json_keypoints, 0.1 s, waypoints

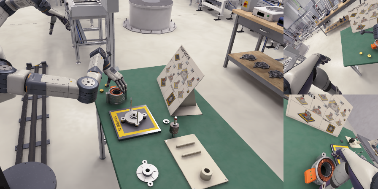R 617 -287 952, -1 0 -100, 43 -90 -1, 96, tips 16 -12 123, 21 106 124, 4 106 125, -12 106 122, -28 104 102. L 495 85 1226, 0 0 -100, -100 0 0, 96, tips 15 12 123, 21 -106 124, 4 -106 125, -13 -107 122, -28 -104 102. Camera -127 -1220 1714, 60 58 -56, 71 -70 4
{"right": {"points": [617.9, -287.1, 1072.4, 592.3, -234.2, 952.8, 641.9, -339.0, 952.1], "thumb": [15.6, -11.7, 122.9], "index": [20.9, 105.9, 124.1], "middle": [4.3, 106.0, 125.4], "ring": [-12.0, 106.4, 121.8], "little": [-28.0, 104.3, 102.2]}, "left": {"points": [495.5, 85.4, 1345.7, 437.4, 85.3, 1225.7, 553.4, 85.4, 1225.6], "thumb": [15.1, 12.0, 123.1], "index": [21.1, -105.7, 124.2], "middle": [4.0, -106.2, 125.3], "ring": [-12.5, -106.9, 121.5], "little": [-28.1, -104.4, 102.2]}}

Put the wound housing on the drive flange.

{"right": {"points": [618.0, -287.6, 1056.9, 592.6, -235.1, 937.3, 641.8, -339.2, 936.5], "thumb": [15.6, -11.9, 122.9], "index": [20.8, 105.9, 124.2], "middle": [4.3, 106.2, 125.4], "ring": [-12.0, 105.9, 122.0], "little": [-28.1, 103.7, 102.7]}, "left": {"points": [495.7, 85.3, 1345.6, 437.6, 85.1, 1225.7, 553.6, 85.3, 1225.6]}}
